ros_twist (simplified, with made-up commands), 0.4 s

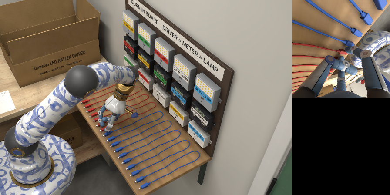R 390 35 17, -45 -1 -89, -89 -1 45, 29, tips 0 28 102, 17 10 147, -16 9 147. Base. Camera 25 -831 1053, 40 61 -68, 85 -53 2

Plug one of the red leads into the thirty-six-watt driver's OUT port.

twist: {linear: {x: 0.003, y: 0.000, z: -0.017}, angular: {x: 0.00, y: 0.00, z: 0.00}}
gripper: {position: 0.029}
thumb: {thumb_x: 0.000, thumb_y: 0.000, thumb_z: 0.000}
index: {index_x: 0.000, index_y: 0.000, index_z: 0.000}
middle: {middle_x: 0.000, middle_y: 0.000, middle_z: 0.000}
cmd_vel: {linear: {x: 0.000, y: 0.000}, angular: {z: 0.000}}
